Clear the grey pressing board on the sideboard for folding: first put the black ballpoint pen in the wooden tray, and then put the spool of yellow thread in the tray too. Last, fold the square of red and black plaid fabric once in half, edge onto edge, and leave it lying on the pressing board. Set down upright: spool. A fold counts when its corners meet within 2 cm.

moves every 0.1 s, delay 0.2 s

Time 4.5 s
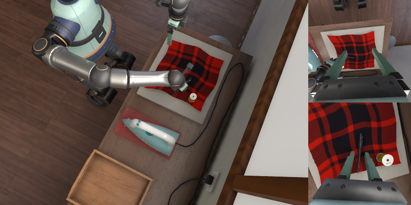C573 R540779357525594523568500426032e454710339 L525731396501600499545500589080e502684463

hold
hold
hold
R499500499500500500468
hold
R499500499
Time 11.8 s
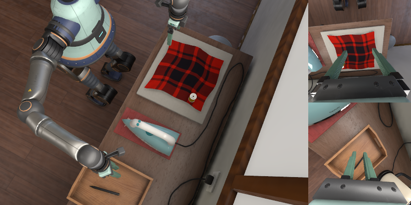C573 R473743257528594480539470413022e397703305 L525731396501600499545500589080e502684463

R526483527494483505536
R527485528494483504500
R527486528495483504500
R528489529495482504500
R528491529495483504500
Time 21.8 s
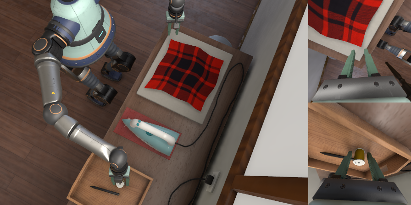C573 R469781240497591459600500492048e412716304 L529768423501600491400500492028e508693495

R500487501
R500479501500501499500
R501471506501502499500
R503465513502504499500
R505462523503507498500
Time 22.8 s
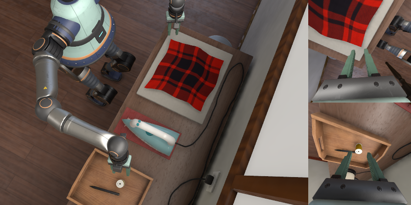C573 R472754257496594466597496477048e409703307 L529768423501600491400500492028e508693495

R510477548505511497500
R511479549505510497500
R511482550505510497480
R511484552505511497500
R511488552506511497500
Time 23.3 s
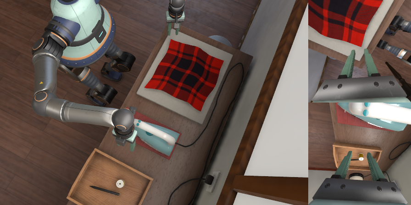C573 R478741284496597476590493458048e411696310 L529768423501600492400500492028e508693495

R512491553506511497500e508489509
R512495554505511496500e509489509
R512500553505510496500e509493508
R512506553506510496500e511496507
R512511552506511497500
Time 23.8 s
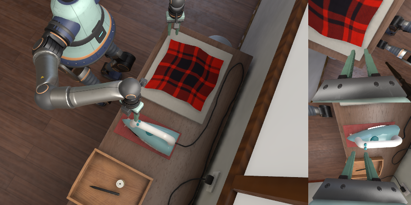C573 R484736313498599486580493440028e416691314 L529768423501600491400500492028e508693495

R511518549505511497500
R510525546505510497500
R510531542505510496500
R509537536505511496500
R507542530506511496500e509510499
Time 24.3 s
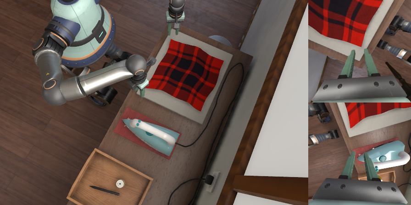C573 R489745340501600496566496425028e423692317 L529768423501600491400500492028e507693495

R506542523505509497500
R504537517504507497500
R502526511503505498500
R501514505502504499500
R501506501
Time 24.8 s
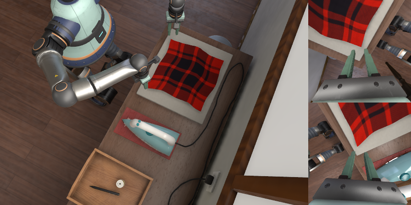C573 R493766354507600503552499414028e427698316 L529768423501600491400500492028e508693495

hold
hold
hold
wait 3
L500500501
hold
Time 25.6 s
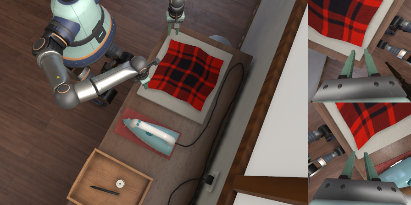C573 R493769355507600504550500413028e428699316 L529768423501600491400500492028e508693495

hold
hold
R501504501 L500504498
R503509503 L500509496
R505517504 L501517493
R506523504 L501523492
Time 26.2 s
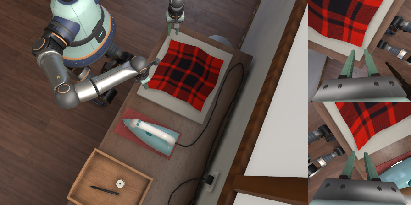C573 R494770355507600504550500413028e429699316 L529770422501600491400500492028e508694494

R505524503 L501524494
R503520502 L501520497
R501513501 L500513499
R500506501 L500506499
hold
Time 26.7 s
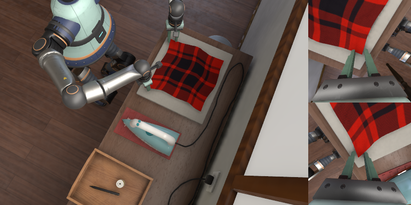C573 R496781357507600504549500413028e433704317 L529781420501600492400500492028e511698490

hold
R500501500
hold
R500501500500500500490 L500501500500500500490
R500501500500500500490 L500501500500500500490
R500502500500500500490 L500502500500500500490
R500502500500500500491 L500502500500500500491
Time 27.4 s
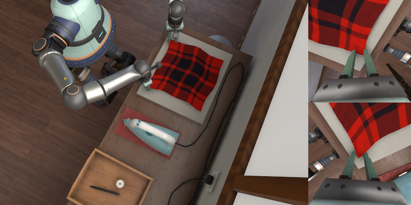C573 R496781357508600504550500413018e433704317 L529782419501600491400500492018e511698490

R500502500500500500492 L500502501500500501493
hold
R500502499500500500495 L500502500500500500495
hold
hold
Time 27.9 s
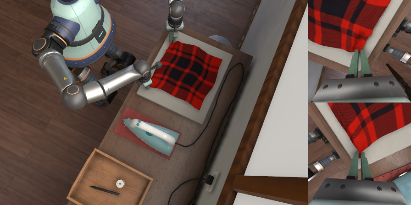C573 R496781357508600504550500413003e432704317 L529781419501600491400500492002e511699490

R501499499499498500500 L501499500501501500500
R502496498499497500500 L502496500501503499500
R505489498497494498500e499491503 L505489499501507497500
R507482497496491496500 L508482497501510495500
R512476495495488496500 L513476495501512493500
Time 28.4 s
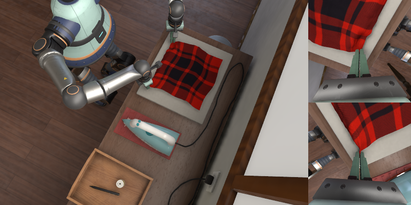C573 R497778356510599502556496417002e432703317 L530778419503600492400503499002e511698490

R518472492495487495500 L518472492502513493500
R524470490495487495500 L524471490502514493500
R528470488495486495500 L527470488502515492500
R531472487494486495500 L530472487502514492500
R533473486494487495500 L532473485502514493500
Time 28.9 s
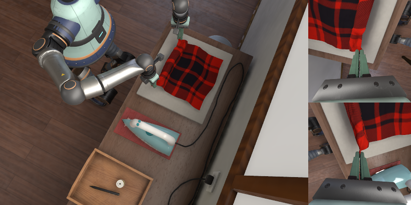C573 R508764352518598497572485432002e433698320 L540764414513599493404515523002e509694485

R532478486495488495500 L532479486501513493500
R531482487495489495500 L531482487501512493500
R523489490496491496500 L523488490501509495500
R515493494498494498500 L514493493501506497500
R507497497 L507497497
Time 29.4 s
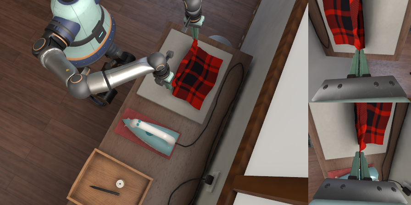C573 R524753345528596493583472451002e439698325 L556753407523597491414525544002e510694476

R502499499 L503499499500501499500
R500500499499500499500
hold
R500500500
hold
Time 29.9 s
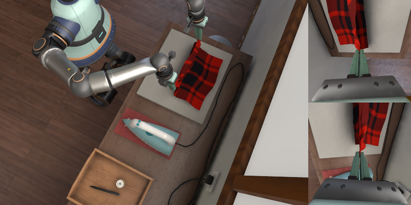C573 R526752344529595493584471453002e440698326 L558752406524597491415526546002e510694475

hold
R503498499500498500500 L504498499500501499500
R508496497499496499500 L508496497500504498500
R517496493497493497500 L517497492501508496500
R525497490495490496500 L525498488502511494500
R531505487495487495500 L531505486502513493500
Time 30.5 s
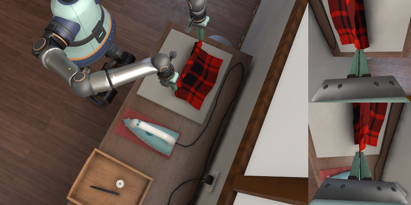C573 R530751343532595493586468459002e442699327 L562751405527596490419528552002e510695472

R533514486494485494500 L534514485501515492500
R532523487494485494500 L533523485501516492500
R529529489494485494500 L529529487502516492500
R525533489494484494500 L525533489502516491500
R521534490494484494500 L522534490501516491500
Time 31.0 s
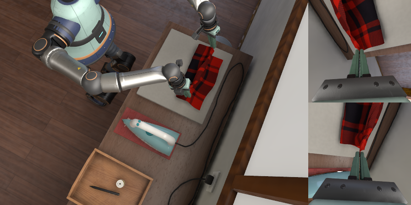C573 R547760336543590493589456487002e450709332 L579760397536592484441535572002e512705461

R516530492494485494500 L517531493501516492500
R513526495494486494500 L513526494502515492500
R509520496495488495500 L510520496502513493500
R505514497496490497500 L506514498501510495500
R503507498498494498500 L503507499500506497500
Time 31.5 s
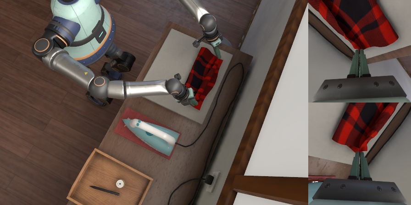C573 R555775332554584497583447516002e452720331 L588776393544587476470540587002e514716460

R501503499499497499500 L501503500
L501501500500501499500
R500501500
hold
hold
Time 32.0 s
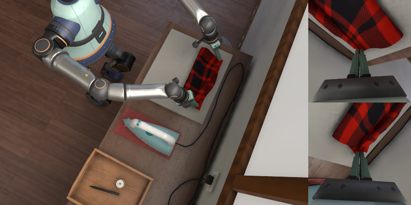C573 R556777332556583499581446522002e451722331 L589778392545585473476541588002e515718461

R500497500498500501500 L498498501500499501500
R499493500497501502500 L496494502499497502500
R498486500495502505500 L492488504497494504500e499486508
R496479501493503507500 L488482506496492506500
R490473504494506508500 L483475509497490506500
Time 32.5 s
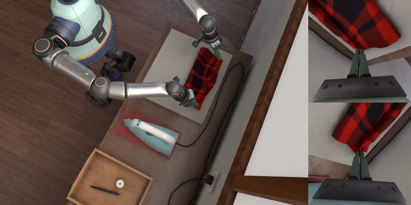C573 R556774332552585494584450523002e453720334 L587775393544586473471542586002e515715463

R484469507496509508500 L479470509498489506500
R478468510498510509500 L475467510500488505500
R473469512499511509500e496471507 L472468511502488504500
R471473513500511509500 L470472512503489503500
R470476514500511509500 L468475512503490502500
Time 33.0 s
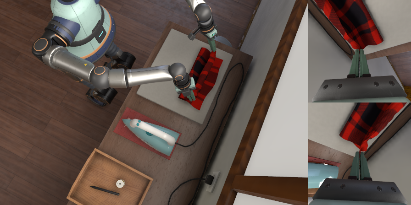C573 R546758336536591481593465511002e453706339 L575759399540589480450540577002e512701471

R470480515500510509500 L468478513503492502500
R471483515500509508500 L469482512503493502500
R477488511500507507500 L475487510503494501500
R484493507500504505500 L483492507502496501500
R491496504500502503500 L491497503501498501500
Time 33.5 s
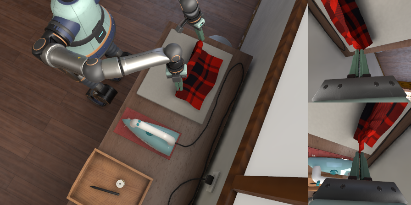C573 R531748343518595476598480495002e451697341 L559748405540591491438535570002e508690477

L496499501
R500500501
hold
hold
hold
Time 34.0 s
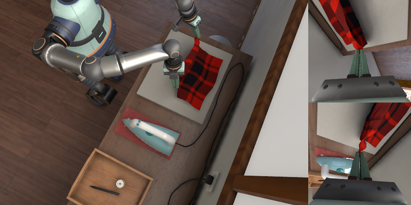C573 R528747345515596476598483493002e450696341 L556747406540591492436534569002e507689478

hold
R503501499500499500500 L503501498500501500500
R507503498499497500500 L507502496500503499500
R514506497498493499500 L513505492500506497500
R520509494496490497500 L520509489500509496500e504507491
R525514492495489496500 L526513486500510495500
R528520491495489495500 L529518485500510494500
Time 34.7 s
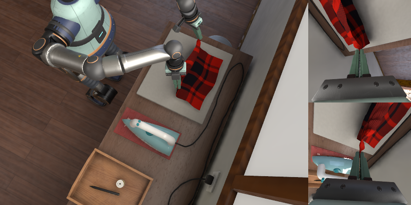C573 R533749344518595475598481501002e453698343 L560749403541590489442535573002e508691475

R528524491495492494500 L530523485500508494500
R526527490496495493500 L530527486500504494500
R524527490496498493500 L527528488500501494500
R522527491497500492500 L525528489500499494500
R517525493498500493500 L522526492499498495500
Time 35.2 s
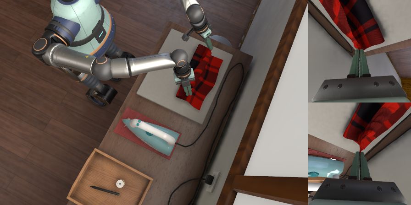C573 R547761338532590471595472517002e458709346 L576760396549586484456540580002e512702466

R514523493498500494500 L518524494499498497500
R511520494498500495500 L514521496500498498500
R509518495499500495500 L512520497500499498500
R506513495500500496500 L509515498
R504510497500500498500 L506510498500499499500
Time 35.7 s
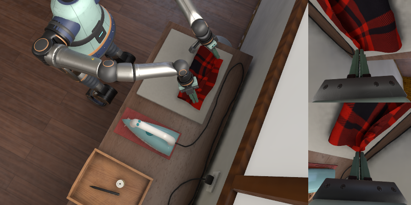C573 R556774335542585467591462517002e460717347 L586774392554583486456543579002e513712457

R503505498 L503504499
L501502500
R500500500
hold
hold
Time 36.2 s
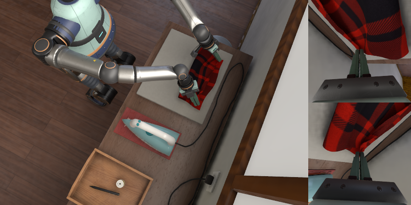C573 R557778333544583467590460517002e460719347 L589778391556582486456543578002e513715455

R500500500500500500518 L500500500500500500518
hold
R500500500
hold
hold
R500497500 L499497500
